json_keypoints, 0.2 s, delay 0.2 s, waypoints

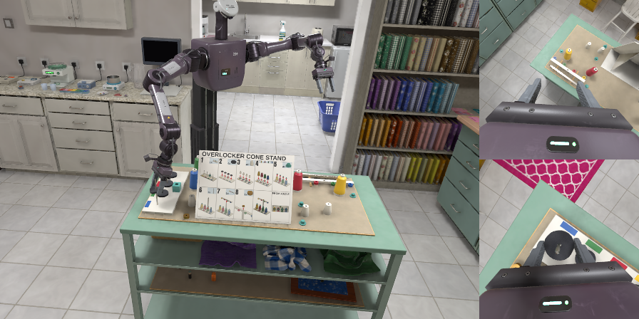R 394 -650 915, -3 -36 -93, -100 10 0, 58. L 604 296 1280, 56 -14 -82, -26 -97 0, 71. Base. Camera 1672 -1302 1808, -65 60 -46, 66 75 4
{"right": {"points": [398.0, -607.4, 1026.8, 433.0, -653.8, 914.8, 355.4, -646.4, 914.6]}, "left": {"points": [537.3, 313.4, 1378.3, 592.3, 251.9, 1279.9, 615.6, 340.2, 1280.1]}, "base": [0.0, 0.0, 0.000]}

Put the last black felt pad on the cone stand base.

{"right": {"points": [398.1, -606.1, 976.3, 432.3, -653.7, 864.8, 356.1, -646.4, 864.6]}, "left": {"points": [537.3, 313.7, 1378.5, 591.8, 251.7, 1280.2, 615.4, 340.0, 1280.1]}, "base": [0.1, 0.2, 0.000]}
